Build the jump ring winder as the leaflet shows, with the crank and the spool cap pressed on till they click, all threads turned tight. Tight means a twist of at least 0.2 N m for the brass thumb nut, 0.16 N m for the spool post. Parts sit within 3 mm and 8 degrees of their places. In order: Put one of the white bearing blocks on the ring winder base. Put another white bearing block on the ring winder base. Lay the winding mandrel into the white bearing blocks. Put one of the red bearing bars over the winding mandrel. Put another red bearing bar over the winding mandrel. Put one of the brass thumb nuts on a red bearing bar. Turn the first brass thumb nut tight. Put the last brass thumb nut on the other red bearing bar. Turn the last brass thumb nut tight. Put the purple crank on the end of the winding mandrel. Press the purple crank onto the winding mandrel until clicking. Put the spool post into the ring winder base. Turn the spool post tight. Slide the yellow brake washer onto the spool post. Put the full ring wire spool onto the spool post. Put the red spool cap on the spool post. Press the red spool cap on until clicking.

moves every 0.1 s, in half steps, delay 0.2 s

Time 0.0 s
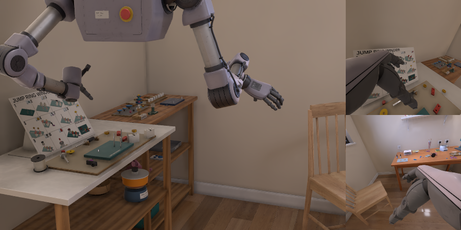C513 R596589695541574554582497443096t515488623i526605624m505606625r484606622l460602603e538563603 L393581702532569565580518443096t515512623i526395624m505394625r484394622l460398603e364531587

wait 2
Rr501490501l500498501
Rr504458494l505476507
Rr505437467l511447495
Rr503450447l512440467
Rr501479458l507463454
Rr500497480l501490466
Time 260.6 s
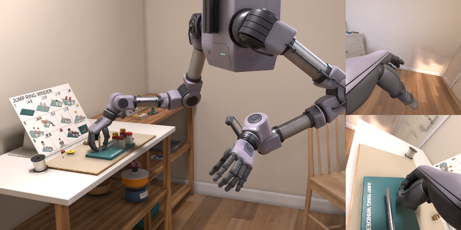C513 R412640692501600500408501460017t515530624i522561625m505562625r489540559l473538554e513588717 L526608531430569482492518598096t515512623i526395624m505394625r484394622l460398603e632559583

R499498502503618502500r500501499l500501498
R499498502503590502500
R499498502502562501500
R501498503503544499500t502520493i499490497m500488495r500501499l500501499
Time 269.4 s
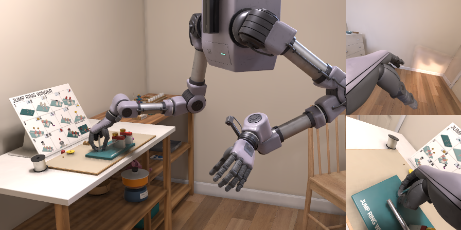C513 R412640693500600500400500494015t513531624i522562625m505560625r488543556l472540551e516591709 L526609531430569482492518598096t515512623i526395624m505394625r484394622l460398603e632559583

R498506499501502498500
R498506499501516498500
R497506498500528500500
R497506498500534500500
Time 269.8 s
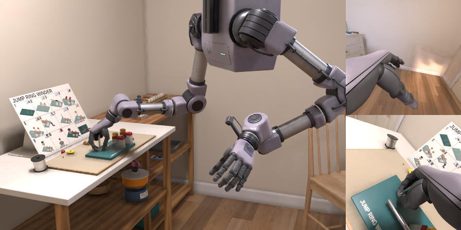C513 R412640693500600500400500496015t513531624i522563625m505560625r488543556l472540551e516591709 L526609531430569482492517598096t515512623i526395624m505394625r484394622l460398603e632559583

R497506498501534498500
R497506498501524498500
hold
hold
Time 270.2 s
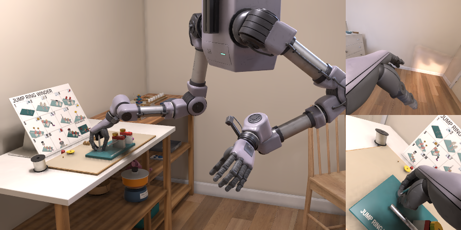C513 R412640693499600500401499517015t513531624i522562625m505559625r488543556l472540551e516593703 L526609531430569482492518598096t515512623i526395624m505394625r484394622l460398603e632559583

Rt511543476m500481490
R497506498500502500500
R497506498500514500500
R497506498501526498500
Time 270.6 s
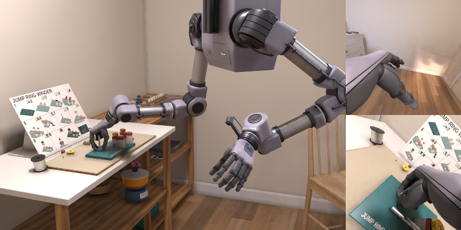C513 R412640693499600501402499521015t513531624i522562625m505559625r488543556l472540551e516593701 L526609531430569482492517598096t515512623i526395624m505394625r484394622l460398603e632559583

R497506498501532498500
R497506498500532500500
R497506498500522500500
hold
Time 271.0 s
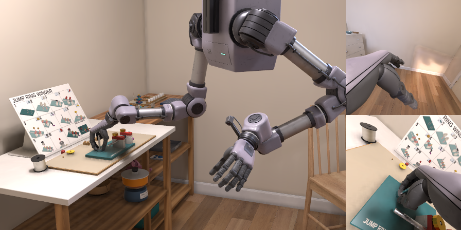C513 R412640693499600501406499535015t513531624i522562625m505559625r488543556l472540551e516594698 L526609531430569482492518598096t515512623i526395624m505394625r484394622l460398603e632559583

hold
R497506498499514497500
R497506498499524497500t513543476
R497506498501520498500
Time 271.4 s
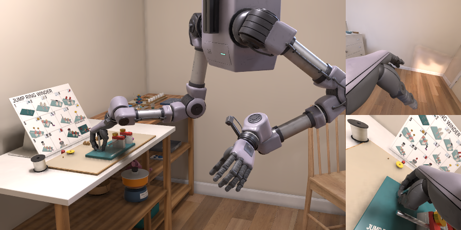C513 R412640693499600501410499544015t512531624i522562625m505559625r488543556l472540551e515594695 L526609531430569482492517598096t515512623i526395624m505394625r484394622l460398603e632559583

hold
hold
R497506498498510499500t514544475
R497506498498520499500
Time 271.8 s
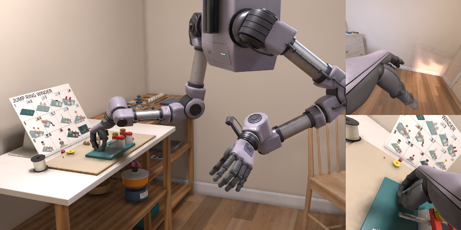C513 R412640693499600501416499554015t512531624i522561625m505559625r488543556l472540551e514594693 L526609531430569482492518598096t515512623i526395624m505394625r484394622l460398603e632559583

hold
R497506498501508498500
hold
Rt515544475
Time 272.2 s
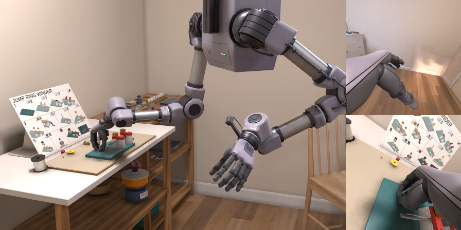C513 R412640693499600500420499560015t512531624i522561625m505559625r488543556l472540551e513594691 L526609531430569482492518598096t515512623i526395624m505394625r484394622l460398603e632559583

hold
R497506498500510500500
R497506498500518500500
R497506498501516498500
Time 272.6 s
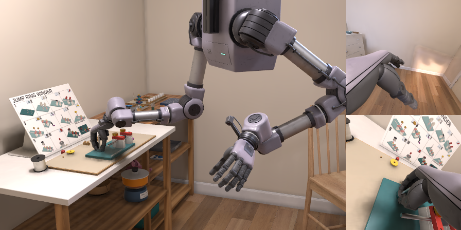C513 R412640693500600501421499561015t512531624i522561625m505559625r488543556l472540551e512594691 L526609531430569482492517598096t515512623i526395624m505394625r484394622l460398603e632559583

hold
Rt516544474
R497506498498502499500
hold
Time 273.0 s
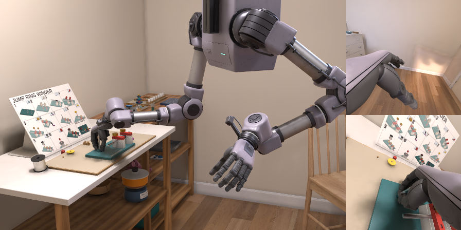C513 R412640693500600501426499567015t512531624i522561625m505559625r488543556l472540551e511594689 L526609531430569482492518598096t515512623i526395624m505394625r484394622l460398603e632559583

hold
R495504497t511535484i499483493m500487493
R495500497t504513496i499494498m500495498
R495498497t499500500i500501500m500501500
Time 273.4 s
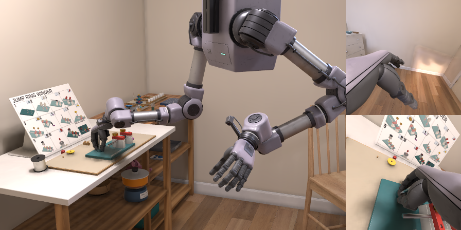C513 R412640693500600500426499567015t514530624i522562625m505559625r488543556l472540551e511594689 L526609531430569482492517598096t515512623i526395624m505394625r484394622l460398603e632559583

R495496497t500499500
R497494498i500501500m500501500
R498490496t502501500i500501500
R499470497t501499499i500503500m500502499
